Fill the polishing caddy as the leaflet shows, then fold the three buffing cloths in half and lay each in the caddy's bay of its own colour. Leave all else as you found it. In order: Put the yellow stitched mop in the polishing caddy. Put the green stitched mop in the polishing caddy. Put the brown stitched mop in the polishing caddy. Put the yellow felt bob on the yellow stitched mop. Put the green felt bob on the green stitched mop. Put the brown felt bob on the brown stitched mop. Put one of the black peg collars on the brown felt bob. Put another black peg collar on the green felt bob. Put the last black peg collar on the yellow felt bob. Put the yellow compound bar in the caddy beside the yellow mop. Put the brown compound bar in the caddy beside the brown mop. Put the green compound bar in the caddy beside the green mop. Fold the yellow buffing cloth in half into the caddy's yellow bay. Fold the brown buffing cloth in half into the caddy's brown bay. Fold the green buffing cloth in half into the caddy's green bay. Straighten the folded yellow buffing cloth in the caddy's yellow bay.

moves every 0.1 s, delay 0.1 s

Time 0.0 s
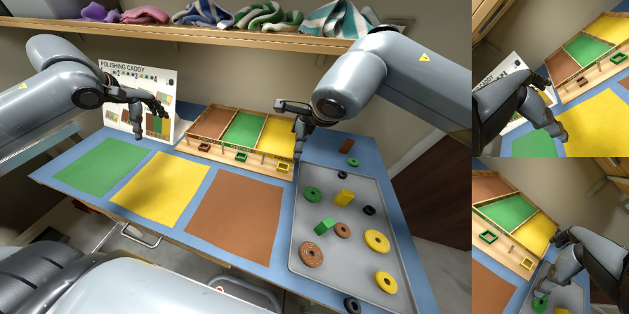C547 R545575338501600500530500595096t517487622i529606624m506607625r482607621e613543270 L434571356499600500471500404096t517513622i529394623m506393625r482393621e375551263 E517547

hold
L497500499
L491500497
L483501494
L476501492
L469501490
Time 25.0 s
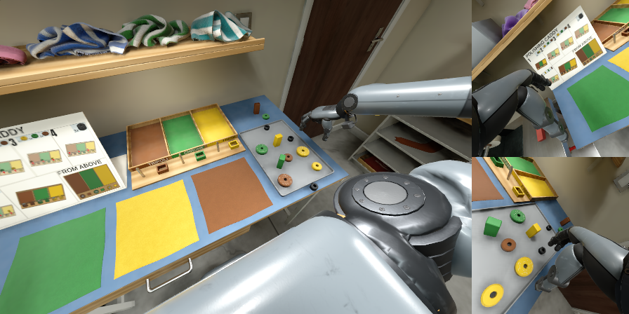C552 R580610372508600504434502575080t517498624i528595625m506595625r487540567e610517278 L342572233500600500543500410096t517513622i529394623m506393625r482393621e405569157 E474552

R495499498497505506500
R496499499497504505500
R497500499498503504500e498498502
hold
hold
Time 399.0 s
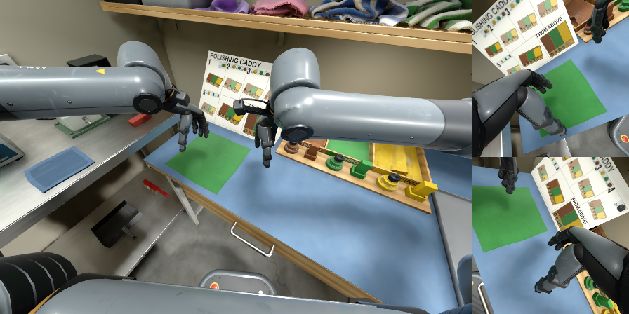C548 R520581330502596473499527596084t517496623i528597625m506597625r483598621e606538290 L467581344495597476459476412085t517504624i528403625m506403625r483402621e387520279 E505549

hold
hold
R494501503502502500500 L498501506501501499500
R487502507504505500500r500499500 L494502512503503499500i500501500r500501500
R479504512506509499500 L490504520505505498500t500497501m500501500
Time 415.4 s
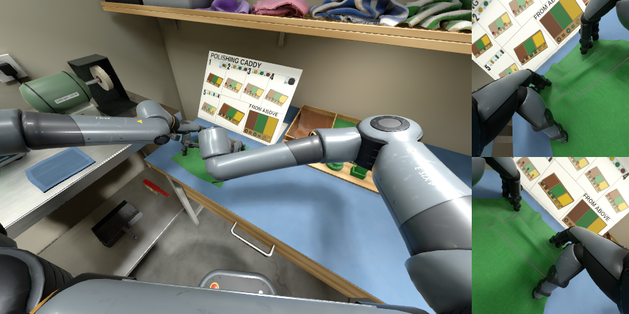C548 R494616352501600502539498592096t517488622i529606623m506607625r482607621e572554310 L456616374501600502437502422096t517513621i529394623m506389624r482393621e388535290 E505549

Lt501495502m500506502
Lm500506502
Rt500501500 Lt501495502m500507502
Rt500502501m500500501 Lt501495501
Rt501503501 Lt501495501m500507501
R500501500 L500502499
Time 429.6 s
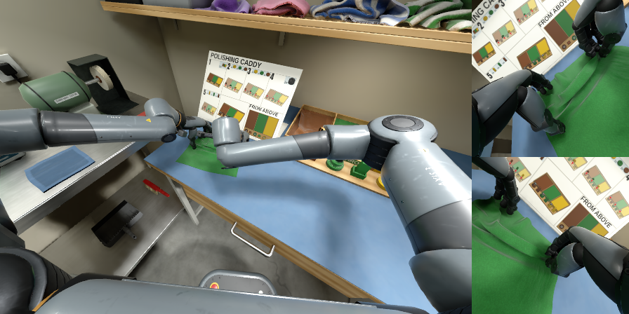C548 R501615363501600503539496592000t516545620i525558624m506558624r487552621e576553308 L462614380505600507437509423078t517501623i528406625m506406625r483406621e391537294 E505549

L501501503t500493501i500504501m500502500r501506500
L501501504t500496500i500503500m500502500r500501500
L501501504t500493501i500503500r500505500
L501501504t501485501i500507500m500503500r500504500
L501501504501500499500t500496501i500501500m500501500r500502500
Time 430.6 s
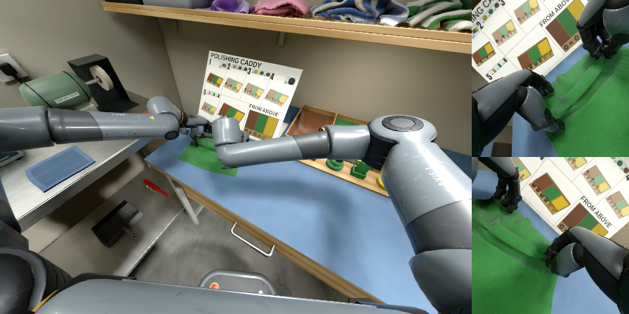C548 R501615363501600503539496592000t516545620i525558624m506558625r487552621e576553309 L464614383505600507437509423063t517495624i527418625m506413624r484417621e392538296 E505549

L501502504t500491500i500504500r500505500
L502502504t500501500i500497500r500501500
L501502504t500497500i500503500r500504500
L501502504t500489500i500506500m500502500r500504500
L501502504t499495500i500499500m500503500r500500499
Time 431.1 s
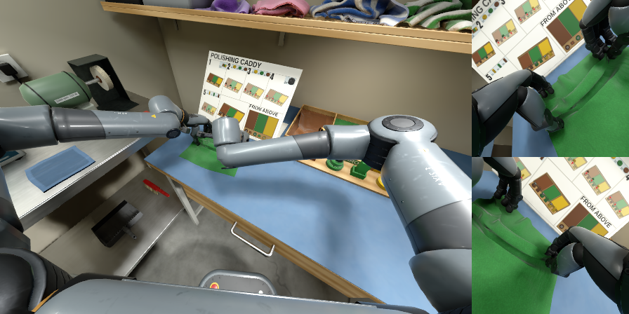C548 R501615363501600503539496592000t516545620i525558624m506558625r487552621e576553309 L464614384506600507437509423057t517493624i526422625m506417625r485421621e393538297 E505549

L501503504t500489500i500504500m500503500r500503500
L501503505t501475497i499512498m500508499r500504500
L501503505t502461492i498520496m500511498
L502503505t503461489i498520495m500513497r501506500
L502501503t502478492i499513496m500511498r501507500
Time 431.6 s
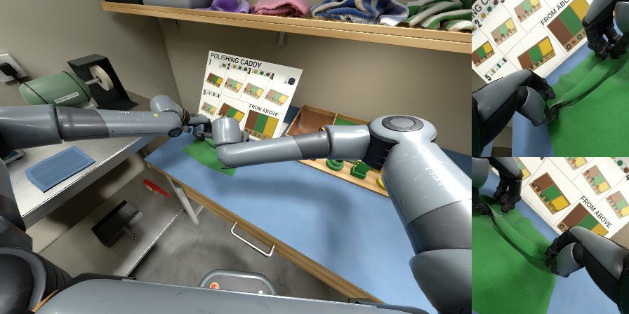C549 R501615362501600503539497592000t516545620i524558624m506558624r487552621e576553308 L465615386506600507437509423006t519458618i525441621m506430623r485427621e394538298 E505549

L501499503t500498500i500502500m500504500r500504500
Lt499515505i501491503m500495502r500497500
L500500502t498525506i501485503m500490502r499493500
Lt499524505i501485503m500491502
Li501491501
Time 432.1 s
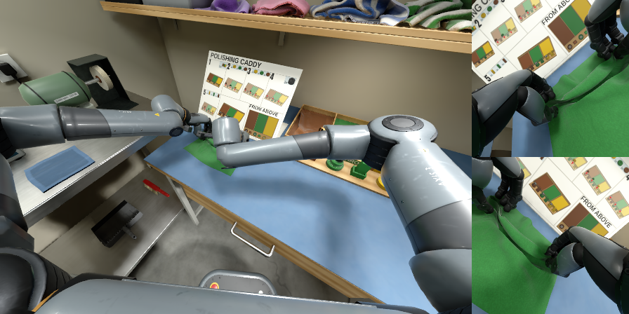C548 R501615363501600503539497592000t516545620i524558624m506558624r487552621e576553308 L465615387506600507437509423031t517475623i526428625m506426624r485425621e395539299 E505549

Lt500510501
Lt499508501
Lt499508501
Lt499508501
hold
Lt499507501
Lt500506500i500501500m500501500r500501500
L499503499499500501500
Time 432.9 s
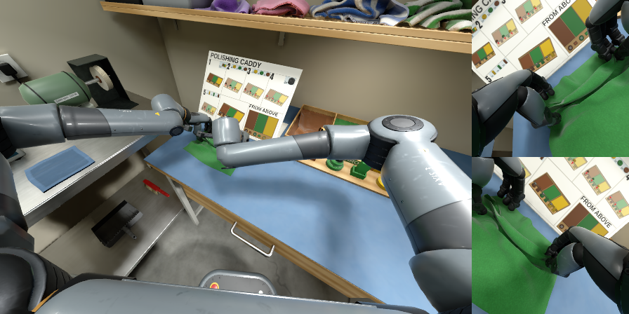C548 R501615363501600503539497592000t516545620i524558624m506558624r487552621e576553309 L465614387506600507437510423041t517482624i526424625m506424625r485424621e395538299 E505549

L499503499498500501500t500504500
L499503500498500501500t500498500i500502500r500505500
L499503500498500501500t500493499i500504499m500502499r501506500
L499503500498500502500t501487498i499507499m500504499
L500503500498500502500t501481496i499510498m500506498r500503500
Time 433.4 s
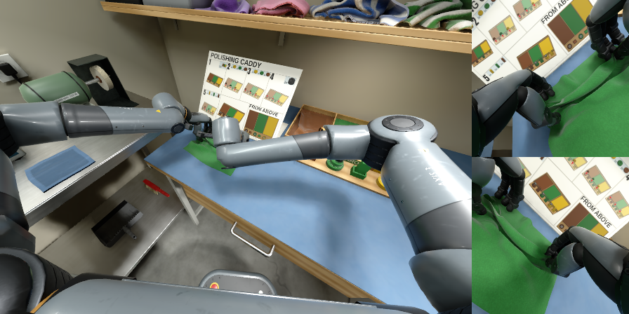C548 R501615363501600503539496592000t516545620i524558624m506558624r487552621e576553309 L465615387504600504437506422037t517480623i526428624m506426624r485429621e396538300 E505549

Lt501485497i499507499m500505499r500502500
Lt499509502i500495501m500498501r500496500
hold
hold
Lt499510501i500497500
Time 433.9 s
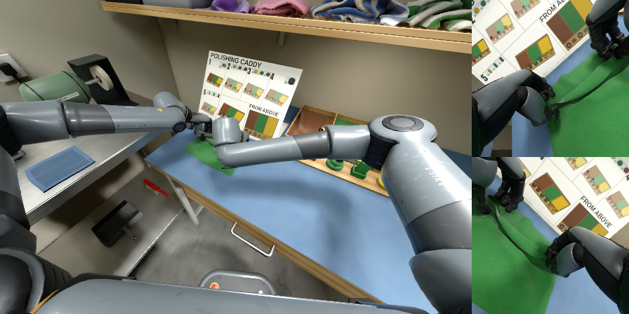C548 R501615363501600503539496592000t516545620i524558624m506558624r487552621e576553309 L465615387503600503437504423031t517475623i526428625m506427624r485427621e397538300 E505549

L499502500t500508501
Lt500508501
Lt500500501i500501500r500504500
Lt500493499i500503500m500502500r501506500
L498503499t501484497i499508499m500504499
L498503499t502473492i499514497m500508498
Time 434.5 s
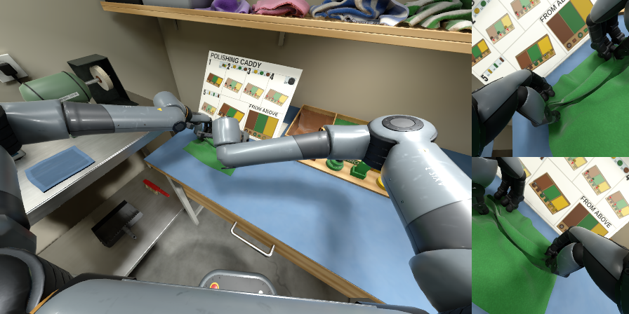C548 R501615363501600503539496592000t516545620i524558624m506558624r487552621e576553309 L465615387502600503437504422028t517474623i526430624m506429624r486432621e397538300 E505549

Lt503474491i499514496m500508498r500502500
L499501500t503475489i499515495m500510497r500503500
L498500499i499512496m500509498r500505500
Lt502487495i499511497m500506499
Lt502485493i499514495m500506498r500504500
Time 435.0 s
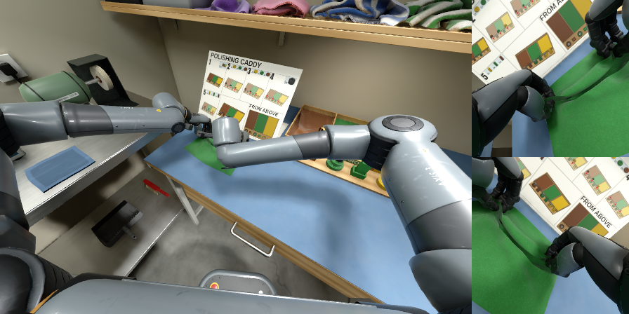C548 R501615363501600503539496592000t516545620i524558624m506558624r487552621e576553309 L464615387503600503437504422000t518453618i525439623m506438623r486437621e396538300 E505549

L499501499t502486494i499514496m500506499r500504500
Lt502484493i499516495m500508498
L498501499r500503500
Lt503480490i498519493m500510497r500503500
L499502499
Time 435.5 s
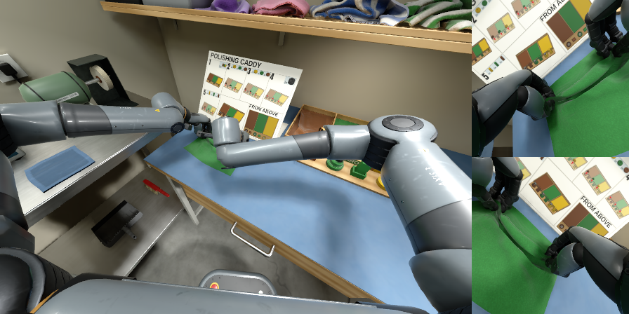C548 R501615363501600503539497592000t516545620i524558624m506558624r487552621e576553309 L464615386503600503437504422000t518452619i525439624m506439624r486441621e396538299 E505549

L499502499t503479488i498520492m500511496r500502500
L498502498t504478487i498521491r500502500
Lm500511495
hold
L499503499
Lm500512495
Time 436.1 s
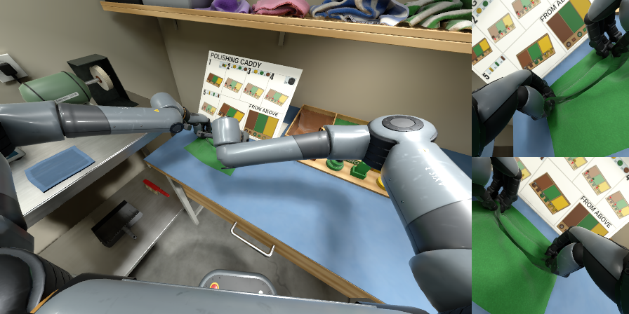C548 R501615363501600503539497592000t516545620i524558624m506558624r487552621e576553308 L464615386503600503437504422000t518452619i525439624m506440624r487445621e395538299 E505549

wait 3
R500501500 Li498522491
L499502499
Lr500501500
R499500500 Lt504477487
hold
L499501500
R500500500
L500501499
R500499500 L500500499
R500498500
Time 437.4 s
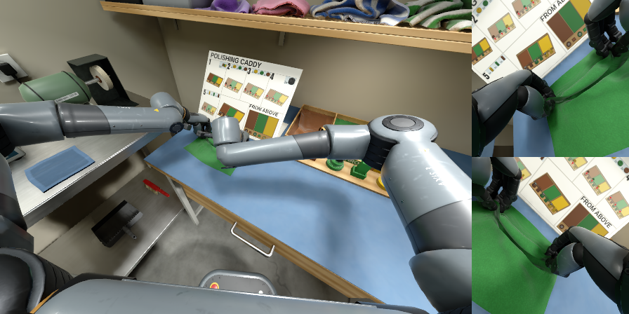C548 R501615362501600503539497592000t516545620i524558624m506558625r487552621e576553308 L464615386503600503437504422000t518452619i525439625m506440624r487446621e395537299 E505549

R500497500e500496500 L500498500
R500497500e500496500 L500497500
R500497499e499496501 L500497500
R500497499 L500496500
R500495500 L500494500
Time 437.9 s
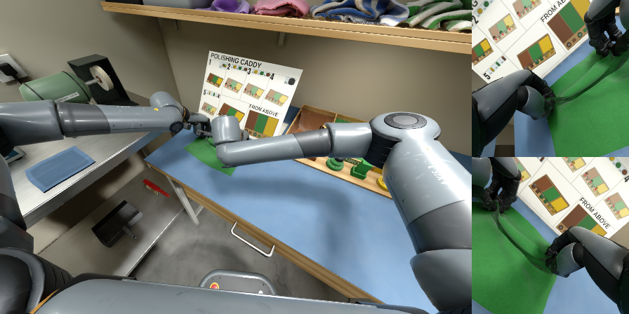C549 R501613362501600503539497592000t516545620i524558624m506558625r487552621e576551308 L463613386503600503437504422000t518452619i525439625m506441624r487446621e395537298 E505549

R500494500 L500493500
R500494500 L500494500e501494500
R500494500 L501494500
R500494500 L501495500
R500496500 L500496500
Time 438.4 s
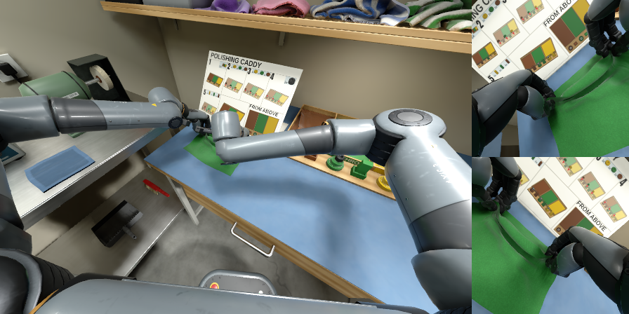C548 R501611362501600503539497592000t516545620i524558624m506558625r487552621e576550308 L464611386503600503437504422000t518452619i525439625m506441624r487446621e395535298 E505549

R500496500 L499496500
L500497500
hold
L500500500
hold
hold
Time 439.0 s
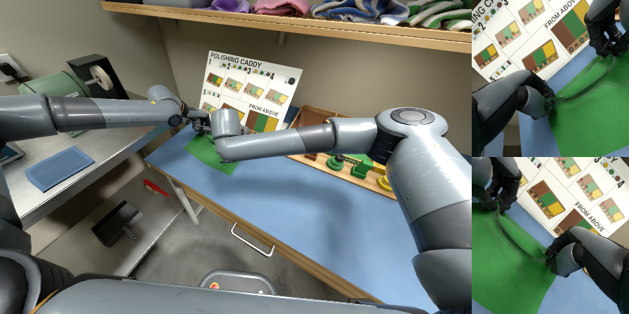C549 R501609362501600503539497592000t516545620i524558624m506558625r487552621e576549308 L463609386503600503437504422000t518452619i525439625m506441624r487446621e395535298 E505549

hold
R500497500 L500497500
R500493499 L500493499
R500489498501500499500 L500488498501501500500
R500485498 L500485498501501499500
R500482497501501500500 L500483497501500499500
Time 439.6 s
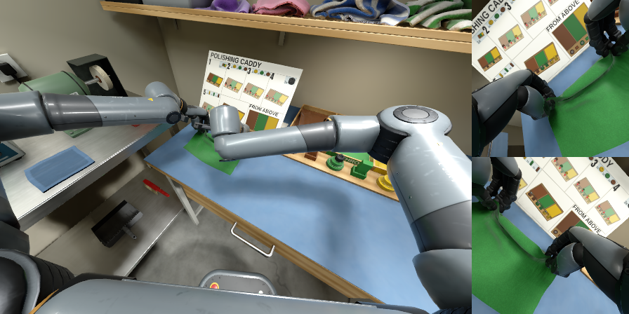C548 R501605362502600504539496592000t516545620i524558624m506558625r487552621e576547308 L463605385503600504436505423000t518452619i525439625m506441624r487446621e394533296 E505549

R500481496502501500500 L500482496501500499500
R500482495 L500481496501500499500
R500481495501500499500 L500481495501500499500
R499482495 L499482495501500500500
R499482494e501488499 L500483494501500500500
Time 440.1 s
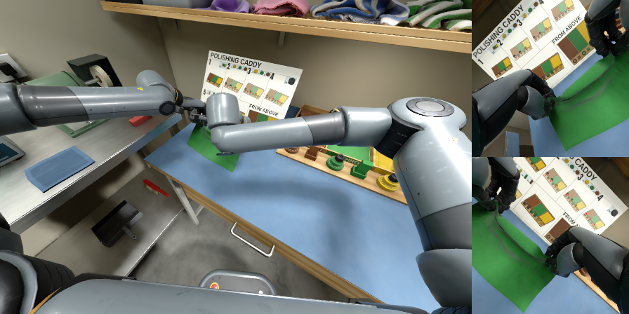C548 R500595360503600506540493592000t516545620i524558624m506558625r487552621e577543308 L463595383505600506437507423000t518452619i525439625m506441624r487446621e391530292 E505549

R500483493 L500482494501501499500
R500483492501501499500 L500482493
R499483491 L499483491
R499483490 L499484491
R499483489 L500484490501501499500
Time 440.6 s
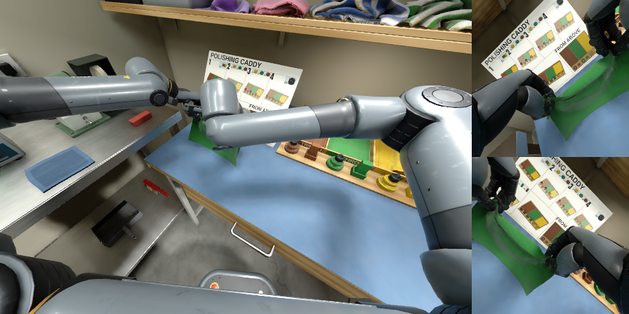C548 R500586355503600507540492591000t516545620i524558624m506558625r487552621e578539307 L463586379506600507436509423000t518452619i525439625m506441624r487446621e389527288 E505549

R499484488500501500500 L500484489
R499485487e500484497 L500484488e496492489
R499485486e499477496 L499485488500501500500
R499485486e500473494 L499486488
R499488486e499476494 L500487487500501500500
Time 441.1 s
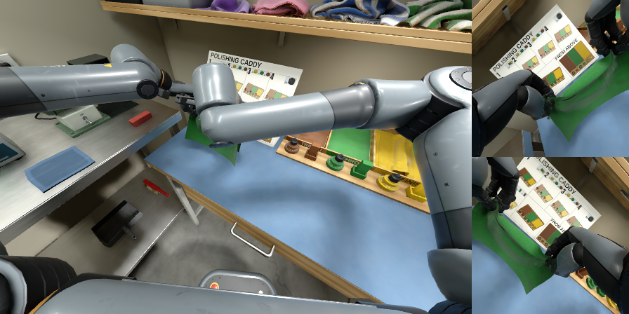C548 R499577348503600507541492591000t516545620i524558624m506558625r487552621e578529306 L463577373507599508435510425000t518452619i525439625m506441624r487446621e386524282 E505549

R499489486e499476493 L499488487500501500500
R499489486e499476492 L500489487500502500500
R499489485e499483494 L500490486
R499489484e500490496 L500490486499501501500
R499490483499500500500e500487494 L500490486499501501500
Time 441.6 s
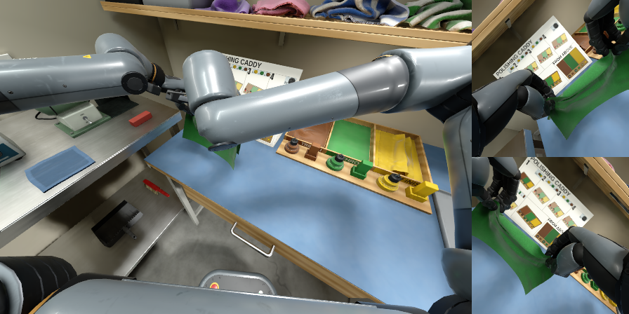C548 R499572340503600507541492591000t516545620i524558624m506558625r487552621e578519302 L463571365507599508434510426000t518452619i525439625m506441624r487446621e384523276 E505549

R499491483e499482492 L500491485499501501500
R498493483498500501500e499486493 L500492485499502501500
R498494485 L499493487
R499496489 L500496490
R500496493 L501498494
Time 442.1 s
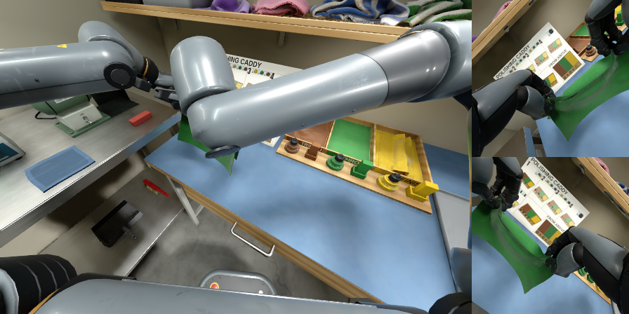C548 R498568332502600505541494591000t516545620i524558624m506558625r487552621e577513299 L463567358506600507432509427000t518452619i525439625m506441624r487446621e382522271 E505549

R500498496499500500500 L500499497499500501500
hold
hold
hold
hold
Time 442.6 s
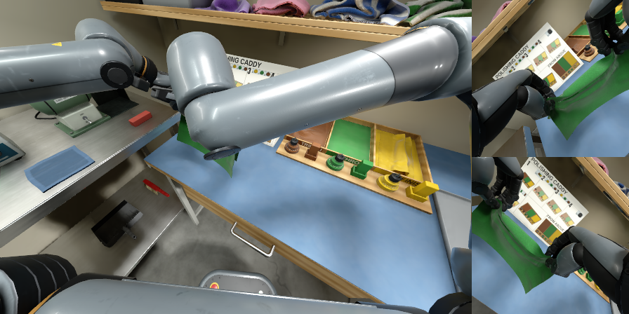C549 R498567331502600505541495591000t516545620i524558624m506558625r487552621e578513299 L463567357505600506432507427000t518452619i525439625m506441624r487446621e382522271 E505549

hold
hold
B500500498
B501500490
R500500500 B502500479
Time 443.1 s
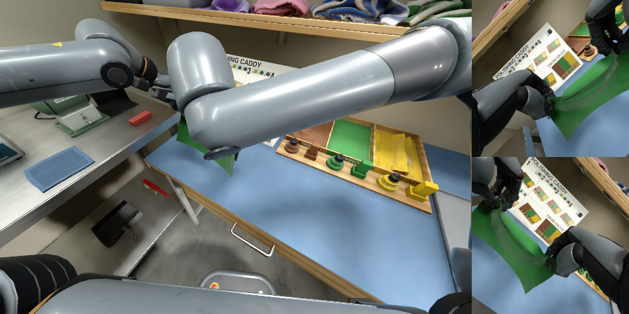C548 R498567331502600505541495591000t516545620i524558624m506558625r487552621e578513299 L463567357505600506432508427000t518452619i525439625m506441624r487446621e383522271 E505549

B503500466
R502500501 L503500501500501500500 B504500456
B505500447
R502500500 B505500440
B505500434
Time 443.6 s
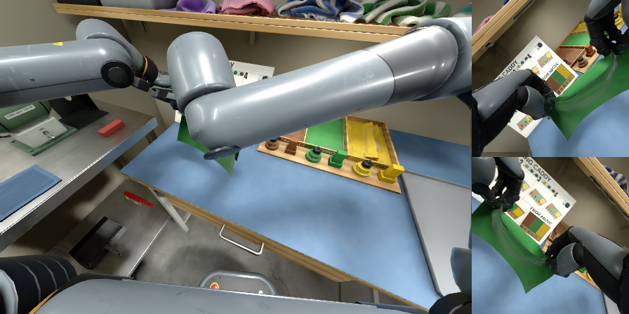C549 R498567331502600505541495591000t516545620i524558624m506558625r487552621e578513299 L463567358505600506431508428000t518452619i525439625m506441624r487446621e383522271 E505549

B506500428
Rm500488494 B507499424
Rr500499500 L501500500 B507499421
B507499420
B507499420
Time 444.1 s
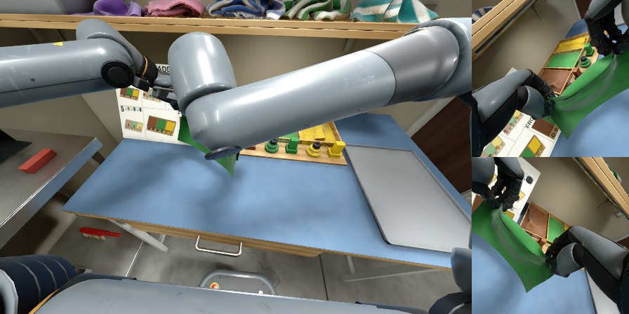C549 R498567331502600504541495591000t516545620i524558624m506558624r487552621e578513299 L463567357505600506431508428000t518452619i525439625m506441624r487446621e383522271 E505549

L501499499 B507499423
B507499427
B506499433
L499500500 B505500439
B504500447
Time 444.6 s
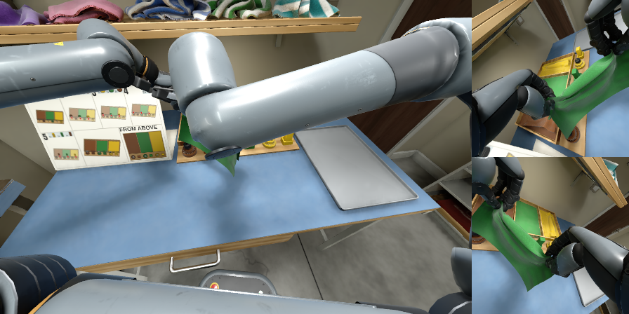C549 R498567331502600504541495591000t516545620i524558624m506558624r487551621e578513299 L463567357505600506431507428000t518452619i525439625m506441624r487446621e382522271 E505549

B504500456
B503500466
R499500500 L499500500 B502500476
L498500499 B501500486
R498500499
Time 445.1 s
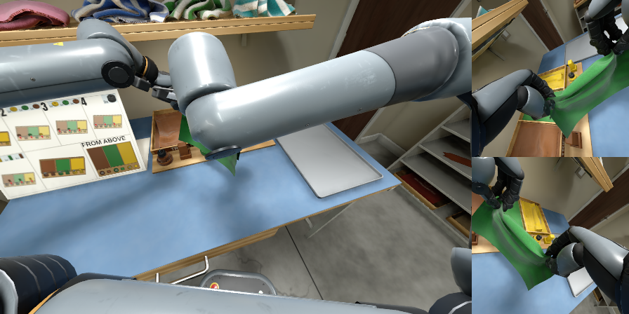C549 R498567331502600504541495591000t516545620i524558624m506558624r487551621e578513299 L463567357505600506431508428000t518452619i525439625m506441624r487446621e382522271 E505549

hold
hold
hold
L500500500
hold
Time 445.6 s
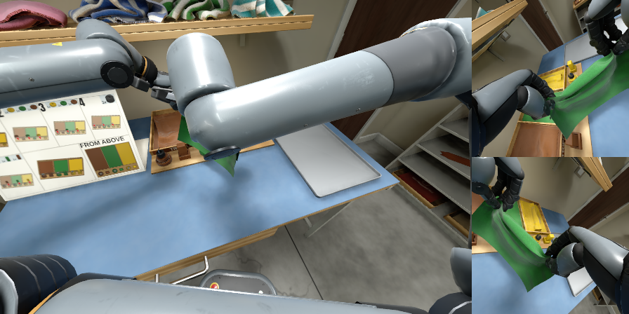C549 R498567331502600505541495591000t516545620i524558624m506558624r487551621e577513299 L463567357505600506431508428000t518452619i525439625m506441624r487446621e382522271 E505549

hold
hold
hold
hold
hold
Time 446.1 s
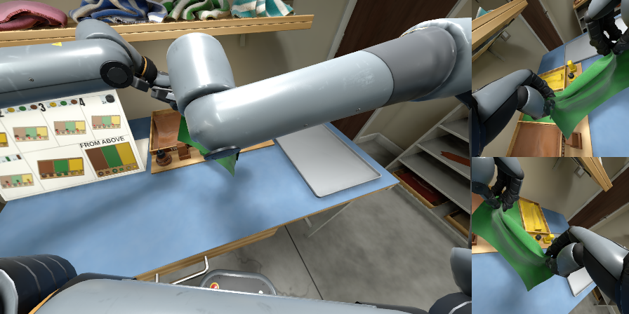C548 R498567331502600505541495591000t516545620i524558624m506558624r487551621e577513299 L463567357505600506431508428000t518452619i525439625m506441624r487446621e382522271 E505549

hold
hold
hold
R503500501500501500500e501497498 L503500501501500499500
R506499503500502500500e503493495 L507499503503500499500
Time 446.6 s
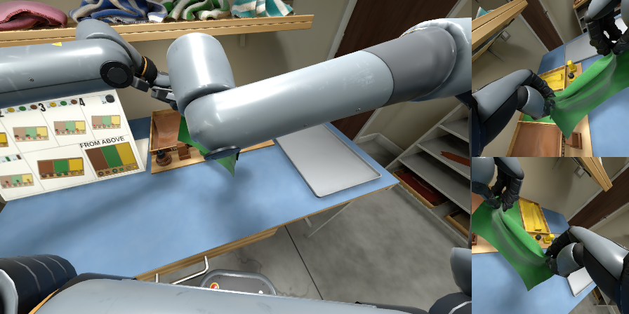C548 R498567331502600505542495591000t516545620i524558624m506558624r487551621e578512299 L463567358506600506431509428000t518452619i525439625m506441624r487446621e382522271 E505549

R510499505501504500500e504489492 L512499505505501498500
R514499506501505499500e506492493 L515499508506501497500
R516499507502505499500e507497495 L516500510508501496500
R516499509502505499500 L517500511509501495500
R515499509503505498500 L517500511508501495500
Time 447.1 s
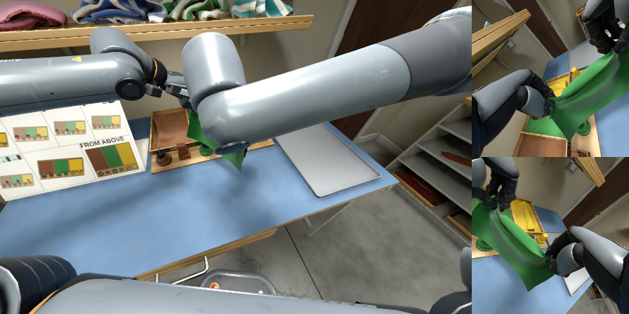C548 R504567334503600507548493587000t516545620i524558624m506558624r487551621e580510296 L470567362511598517431520430000t518452619i525439625m506441624r487446621e383522274 E505549

R513499509503505497500 L516500511508501495500
R511500509504504497500 L514501511509501495500
R510501509505503496500e499493496 L512501511509501494500
R509501508506503496500e496489494 L512501512509501494500
R508500508507503496500e494490496 L511501512509501494500
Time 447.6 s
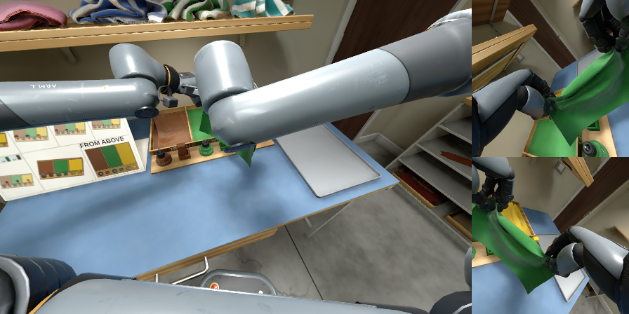C549 R511567339510599513554483583000t516545620i524558624m506558624r487551621e582508295 L478567369520593532432537436000t518452619i525439625m506441624r487446621e384525278 E505549

R507501509506503496500e494495499 L510501512508501494500
R506501509505503496500e494498501 L509501513508501493500
R505501509505503496500e493497501 L507501513508501492500
R504501509504502496500e491494500 L506501512508501492500
R503501510504502496500e490493499 L506501512509501492500
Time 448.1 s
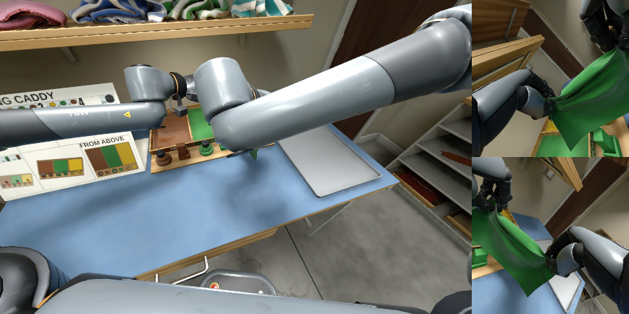C549 R515567345518596523557471577000t516545620i524558624m506558624r487551621e578505294 L484567376532584545437554444000t518452619i525439625m506441624r487446621e384533283 E505549

R503501510504503497500e490494500 L505501513509501491500
R502501510504503497500e491497502 L504501514508501492500
R501501511504502497500e491500503 L504501516506501493500m500511495
R501501512503502497500e490501504 L505501517504501495500
R501501512503503497500e488497502 L505501516503501496500
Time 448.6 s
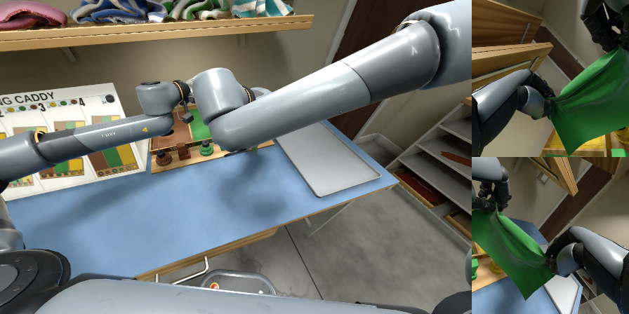C548 R516568351525593528558462572000t516545620i524558624m506558624r487551621e573503295 L487568384544572554444568453000t518452619i525439625m506441624r487446621e385553288 E505549

R501501508e491496500 L503500510t504477487
hold
R500499499501500500500
Li498523490r500501500
hold
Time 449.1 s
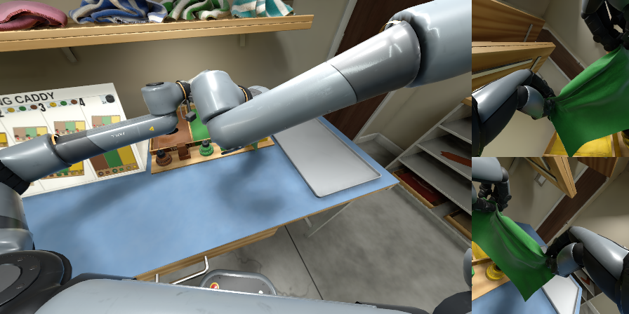C548 R517568354528591530559459570000t516545620i524558624m506558624r487551621e570502295 L488568387546570555445571455000t518452619i525439625m506441624r487446621e388558291 E505549

hold
hold
L500500500
R500500499
hold
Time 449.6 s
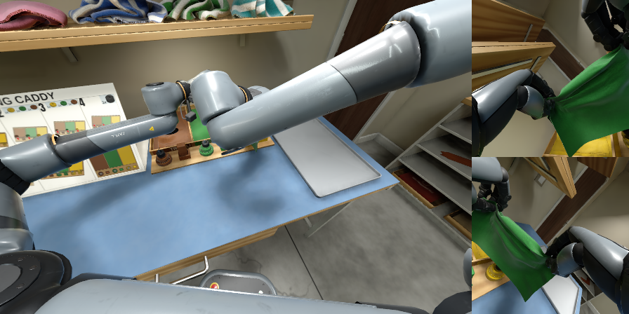C548 R517568354528591530559459570000t516545620i524558624m506558624r487551621e570502295 L488568387546570555445571455000t518452619i525439625m506441624r487447621e388558291 E505549

R499501500
hold
R500500500
hold
hold
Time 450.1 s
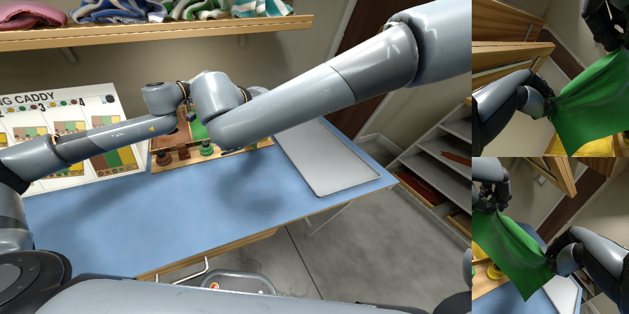C548 R516568354528591530559459570000t516545620i524558624m506558624r487551621e570502295 L488568387546570555445571455000t518452619i525439625m506441624r487447621e388558291 E505549

hold
R500500502 L501500503500500499500
R500500505501501499500 L501500507501500497500
R499501509502502498500 L502501512502501495500
R498501513503502498500 L502501516502502493500
R497501515503503498500 L501501519502502493500
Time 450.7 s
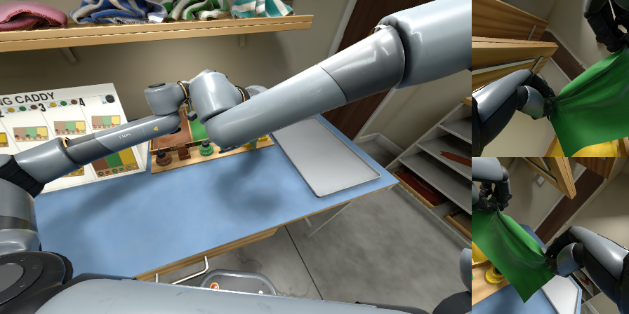C548 R516569357530590532559456568000t516545620i524558624m506558624r487551621e567504297 L490568392551566555450575457000t518452619i525439625m506441624r487447621e391565293 E505549

R496501516503503499500 L500501520502501493500
R494500516502503500500 L498501520501500494500
R492500515501502501500 L496500520501499496500
R490500515501502502500 L496499520501499497500
R489499516501502503500e487504504 L496500520501500497500
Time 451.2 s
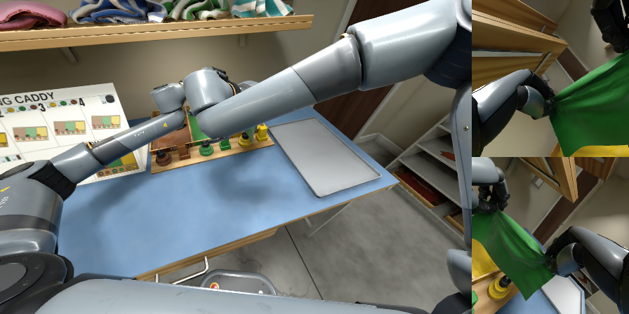C548 R513569366532589533563454563000t516545620i524558624m506558624r487551621e560507300 L489569403557559556457580459000t518452619i525439625m506441624r487447621e397572297 E505549

R490499517501502504500e488504503 L495500521501499497500
R490499517501501504500 L495500521
R490499517501500504500 L496499520500499499500
R490499517500500505500 L495499520499499499500
R489499517500500506500 L495499520499498499500
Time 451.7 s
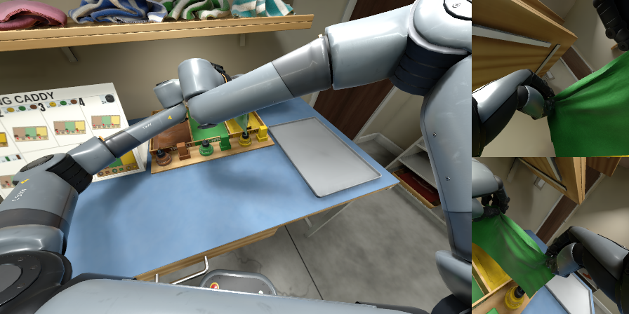C548 R507568376526591533567459561000t516545620i524558624m506558624r487551621e555510302 L486568414559557557460582459000t518452619i525439625m506441624r487447621e403571303 E505549

R489499517500500506500 L494499520500498499500
R489499516501499504500 L494499520500498499500
R489500516502498503500 L495500519
R487500515503497502500 L495499519499499500500
R487500514504497501500 L496500519498498500500
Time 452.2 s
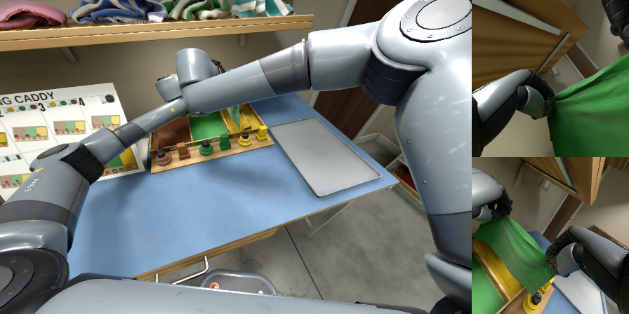C549 R501568384519592535569463562000t516545620i524558624m506558624r487551621e551514304 L483568424558557558462582457000t518452619i525439625m506441624r487447621e408569307 E505549

R487500513504496500500e488503501 L496500517
R489500511504496499500 L496501515499498501500
R491500508504496499500 L497500512
R494501505 L498499508499499500500
R498500502502499500500 L499500504
